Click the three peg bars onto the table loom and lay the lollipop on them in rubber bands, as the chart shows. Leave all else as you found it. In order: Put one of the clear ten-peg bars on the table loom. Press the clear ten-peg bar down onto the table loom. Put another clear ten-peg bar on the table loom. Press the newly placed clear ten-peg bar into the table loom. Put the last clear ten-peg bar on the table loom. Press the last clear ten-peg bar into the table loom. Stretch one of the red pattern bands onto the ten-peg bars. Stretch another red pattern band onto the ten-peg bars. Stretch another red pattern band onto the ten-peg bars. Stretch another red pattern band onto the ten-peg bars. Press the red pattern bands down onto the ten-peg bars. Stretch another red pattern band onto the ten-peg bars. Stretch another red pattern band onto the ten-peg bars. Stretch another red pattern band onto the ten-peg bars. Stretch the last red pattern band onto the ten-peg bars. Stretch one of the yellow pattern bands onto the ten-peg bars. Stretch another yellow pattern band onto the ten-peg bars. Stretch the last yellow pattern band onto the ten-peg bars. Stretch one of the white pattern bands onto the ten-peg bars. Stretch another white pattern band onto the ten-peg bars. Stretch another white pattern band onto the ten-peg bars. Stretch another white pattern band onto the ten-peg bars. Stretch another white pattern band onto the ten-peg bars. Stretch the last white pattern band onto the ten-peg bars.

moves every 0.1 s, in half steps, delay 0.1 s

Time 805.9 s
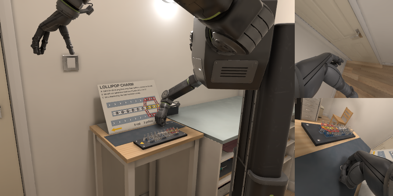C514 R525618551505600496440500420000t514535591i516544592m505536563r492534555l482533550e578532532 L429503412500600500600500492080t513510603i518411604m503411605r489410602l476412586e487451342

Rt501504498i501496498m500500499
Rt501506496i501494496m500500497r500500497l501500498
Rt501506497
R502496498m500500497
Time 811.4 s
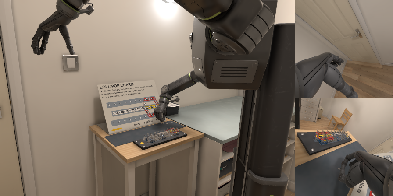C514 R523609549505600496440500420000t517535592i519543592m505538553r491535547l482535543e583525535 L429503412500600500600500492080t513510603i518411604m503411605r489410602l476412586e487451342

Rr500501500
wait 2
R498506494
R496514490
R494522488
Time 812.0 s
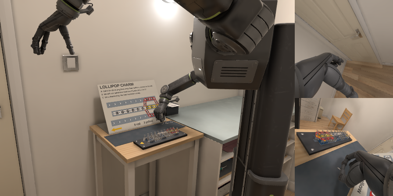C514 R523609549505600496440500420000t517535592i519543592m505538553r492536547l482535543e582525535 L429503412500600500600500492080t513510603i518411604m503411605r489410602l476412586e487451342

R494524488
R498522494
R504518500
R508514506i498493495
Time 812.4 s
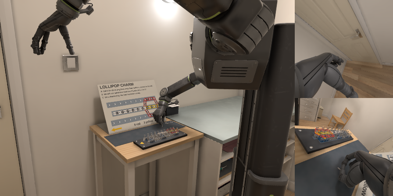C514 R522614547505600495440500420000t517535592i519543592m505538553r492536547l482535543e580528533 L429503412500600500600500492080t513510603i518411604m503411605r489410602l476412586e487451342

R510512508
R510510508
R510508508
hold
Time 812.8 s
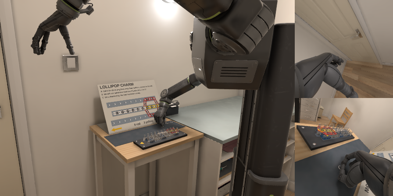C514 R523616549505600495440500420000t517535592i520543592m505538553r492536547l482535543e579530533 L429503412500600500600500492080t513510603i518411604m503411605r489410602l476412586e487451342

R504502502
hold
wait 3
Rt498506496i497495496m500500501r500500501l500500501
Rt497499497i496502498m500499504r500498503l501499503
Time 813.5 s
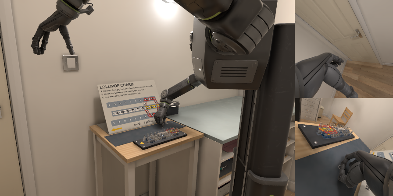C514 R524617549505600496440500420000t517535592i520543592m505538553r492536547l482535543e579531532 L429503412500600500600500492080t513510603i518411604m503411605r489410602l476412586e487451342

Rt498493498i496508499m500497507r500497505l501498505
Rt500491499i499509499m500498507r500499504l501498506
Ri499508501m500501504r500500503l500499504
Rm500501503r500500502l500499502
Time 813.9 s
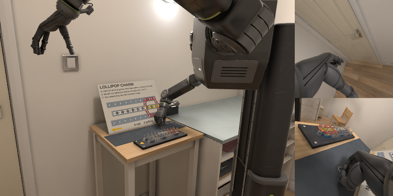C514 R524617549505600496440500420000t515532590i516547591m505536558r492534551l482534547e579531532 L429503412500600500600500492080t513510603i518411604m503411605r489410602l476412586e487451342

Ri500501500m500501502l500500501
Rm500500502r500500502
Rr500500502
hold
R502496498
hold
R502494498
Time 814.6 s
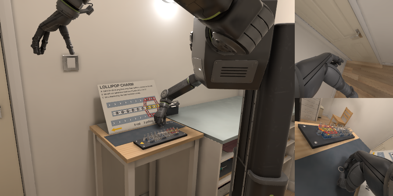C514 R524616549505600496440500420006t515526590i515553591m505537562r492534555l482533550e579531532 L429503412500600500600500492080t513510603i518411604m503411605r489410602l476412586e487451342

R502492498
R502486498
R502480498
R502474502
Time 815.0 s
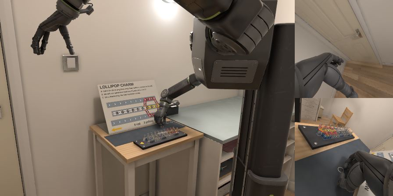C514 R524615549505600496440500420006t515526590i515553591m505537562r492534555l482533550e579530533 L429503412500600500600500492080t513510603i518411604m503411605r489410602l476412586e487451342

R506472506
R508476512
R510486514
hold
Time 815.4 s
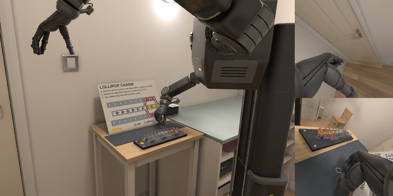C514 R524612551505600496440500420006t515526590i515553591m505537562r492534555l482533550e581527534 L429503412500600500600500492080t513510603i518411604m503411605r489410602l476412586e487451342

R504496506
hold
hold
hold
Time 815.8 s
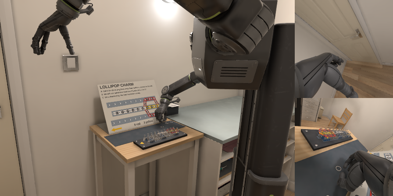C514 R525611552505600496440500420006t515526590i515553591m505537562r492534555l482533550e581527534 L429503412500600500600500492080t513510603i518411604m503411605r489410602l476412586e487451342

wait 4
R502506494500498500500t500503500i500497500
R502512490500496500500t500502500i500498500
R502520484500492500500t500504499i500496499m500500497r500500498l500500498
R502522482500490500500t500502500i500498500m500500501r500500501l500499500
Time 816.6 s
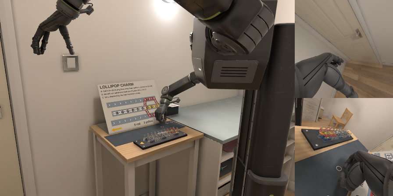C514 R525612552505600496440500420003t515528590i515551591m505537562r492534555l482533550e581528534 L429503412500600500600500492080t513510603i518411604m503411605r489410602l476412586e487451342

R502522484500490500500t500501499i500498499m499500500r499500500l501500500
R502520490t500499501i500500501m500500502r500500501l500500501
R502518494t500499500i500499500
R502514496t500503499i500496499m500500498r500501498l500500499
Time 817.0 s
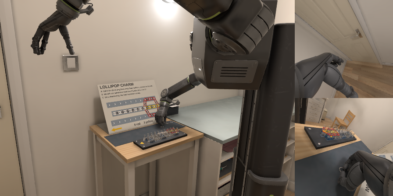C514 R525615550506600496444500417001t515530590i515549591m505536562r491534555l482533550e579530533 L429503412500600500600500492080t513510603i518411604m503411605r489410602l476412586e487451342

R502510498t500501500i500499500m500501500r500500501l500500501
Rm500500501r500500501
R502500498i500502501m500500501l500500501
hold
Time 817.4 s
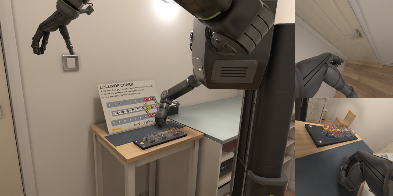C514 R525618549506600496445500417000t515530590i515548591m505537562r492534555l482533550e577532532 L429503412500600500600500492080t513510603i518411604m503411605r489410602l476412586e487451342

hold
Rt500502500i500498500
Rt500505500i500496500
hold
Ri501496500
Rt500503501i501496500
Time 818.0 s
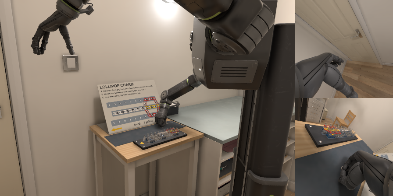C514 R525618549506600496445500417000t515534590i516546591m505536562r492534556l482533551e578532532 L429503412500600500600500492080t513510603i518411604m503411605r489410602l476412586e487451342

Rt500503500i501496499
Rt500504500i500496499
Rt500505499i500495498
Rt500501499i500499499
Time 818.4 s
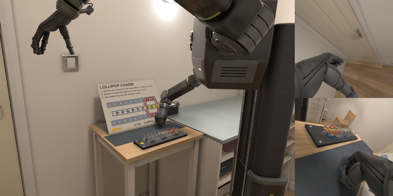C514 R525618549506600496445500417000t514535591i516544592m505536562r492534556l482533551e578532532 L429503412500600500600500492080t513510603i518411604m503411605r489410602l476412586e487451342

Rt501504497i501496497m500500499r500500499l500500499
Rt501505497i501494497m500500497r500500497l501500498
R500496498
R500492498m500500497l501500498
R500488496i501495497m500500497r500500498l500500498
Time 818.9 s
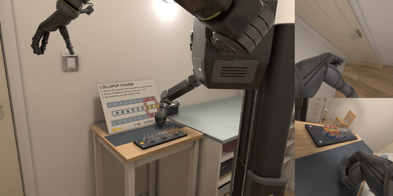C514 R525618549506600496445500417000t514535591i516543592m505537560r492534554l482533549e578532532 L429503412500600500600500492080t513510603i518411604m503411605r489410602l476412586e487451342

R498484494r500500498l500500498e506484508
R498484490m500500497r500500498l500500498
R496484486r500500498l500500498
R496488486m500500498r500500498
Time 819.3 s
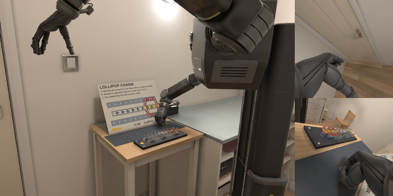C514 R525616549506600496445500417000t514535591i516543592m505537557r492534552l482533547e579530533 L429503412500600500600500492080t513510603i518411604m503411605r489410602l476412586e487451342

R494492486m500501498l500501498
R496498488r500501498
R498502492
R498504494l500501499
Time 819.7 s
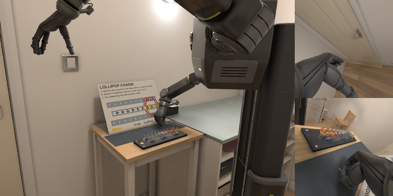C514 R524615547506600496445500417000t514535591i516543592m505537554r492534549l482534544e580529534 L429503412500600500600500492080t513510603i518411604m503411605r489410602l476412586e487451342

Rr500501499
hold
hold
R502498498
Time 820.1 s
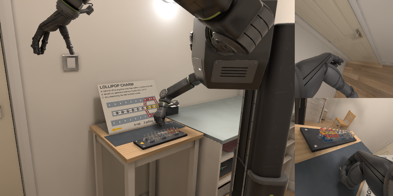C514 R523615546506600496445500417000t514535591i516543592m505538554r492535548l482534544e579529533 L429503412500600500600500492080t513510603i518411604m503411605r489410602l476412586e487451342

Rt501505497i501496497m500500501r499500501l500500501
Rt500501498i500500498m500498503l501499503
Rt501498499i500503499m500498505r500499505l501498504
Rt500497500i499504500m500500504r500499504l500499505
Rt500497500m500500503
Rm500500502r500500502
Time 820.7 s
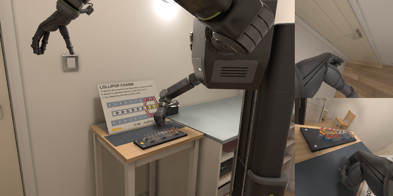C514 R523615546506600496445500417000t515533590i516545591m505536558r492534552l482533547e579529533 L429503412500600500600500492080t513510603i518411604m503411605r489410602l476412586e487451342

Ri500501500m500500502r500500502
Rm500500502
Rm500500502r500500502
Rm500500502
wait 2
Rt500503500i500496500
Rt500504500i500495499
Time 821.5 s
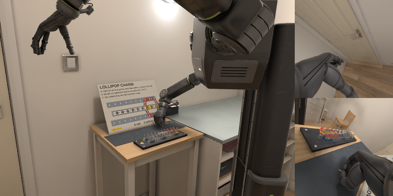C514 R523615546506600496445500417000t514532590i515548592m506536562r492534555l482533549e579529533 L429503412500600500600500492080t513510603i518411604m503411605r489410602l476412586e487451342

Rt500504500
Rt500504500i501495499
Rt501504500
Ri501495499
Rt501505499i501495498
Rt500502498i500497498
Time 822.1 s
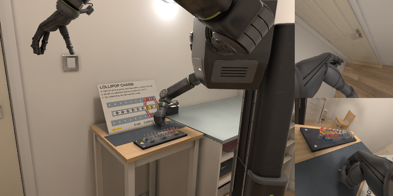C514 R523615546506600496445500417000t514535592i516543593m506536562r492534555l482533549e579529533 L429503412500600500600500492080t513510603i518411604m503411605r489410602l476412586e487451342

Rt501505496i501495496m500500499r500500499
R502496498t501508495i501492494m500500497r500500497l501500498
R502492498
R502484498m500500497
R502478498i500493495m500500497r500500498l501500498
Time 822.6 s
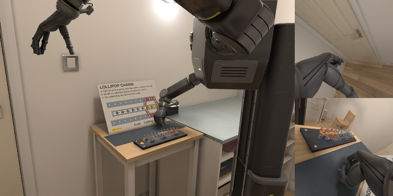C514 R523615546506600496445500417000t515535591i517543593m506536560r492534553l482533548e579529533 L429503412500600500600500492080t513510603i518411604m503411605r489410602l476412586e487451342

R502474498r500500498
R502470498m500500497r500500498l500500498
R502474498r500500498l500500498
R502480498m500500497r500500498
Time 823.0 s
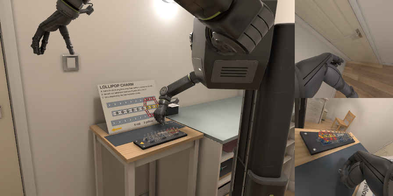C514 R523611546506600496445500417000t514535591i516543593m506536556r492534551l482533546e581527534 L429503412500600500600500492080t513510603i518411604m503411605r489410602l476412586e487451342

Rr500500498l500500498
Rr500501498
Rm500501499l500501499
Rm500501499l500501499
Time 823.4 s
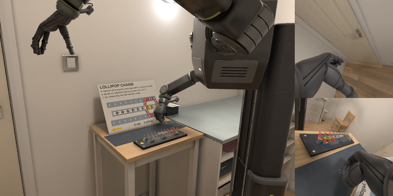C514 R523609546506600496445500417000t514535591i516543593m506536554r492534549l482533544e582525535 L429503412500600500600500492080t513510603i518411604m503411605r489410602l476412586e487451342

Rr500501499
Rm500501499l500501499
hold
Rr499501499
